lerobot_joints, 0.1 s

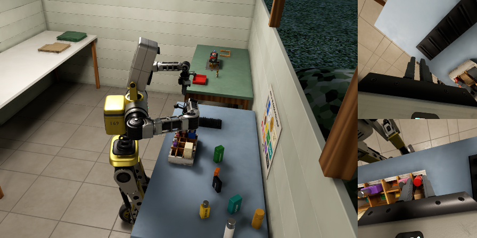R joints 88 -11 -101 72 -68 77 -85, 324 154 96, -33 10 -94, 28 96 0, 26. L joints 110 83 -103 97 -86 96 29, 389 460 196, 0 0 -100, 25 -97 1, 13. Torso joints 465. Base. Camera 86 -1414 1189, 12 83 -54, 99 -12 5
{"right_j1.pos": 88.2, "right_j2.pos": -11.3, "right_j3.pos": -101.1, "right_j4.pos": 71.7, "right_j5.pos": -68.0, "right_j6.pos": 76.7, "right_j7.pos": -85.2, "right_grip.pos": 24, "left_j1.pos": 109.6, "left_j2.pos": 82.5, "left_j3.pos": -103.2, "left_j4.pos": 97.5, "left_j5.pos": -86.5, "left_j6.pos": 95.7, "left_j7.pos": 29.4, "left_grip.pos": 12, "t1.pos": 464.8, "forward.pos": 0.0, "left.pos": 0.0, "turn_left.pos": 0.0}

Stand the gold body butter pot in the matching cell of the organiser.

{"right_j1.pos": 89.7, "right_j2.pos": -10.8, "right_j3.pos": -99.9, "right_j4.pos": 72.5, "right_j5.pos": -67.1, "right_j6.pos": 78.0, "right_j7.pos": -84.3, "right_grip.pos": 24, "left_j1.pos": 109.6, "left_j2.pos": 82.6, "left_j3.pos": -103.2, "left_j4.pos": 97.5, "left_j5.pos": -86.5, "left_j6.pos": 95.7, "left_j7.pos": 29.4, "left_grip.pos": 12, "t1.pos": 464.9, "forward.pos": 0.0, "left.pos": 0.0, "turn_left.pos": 0.0}
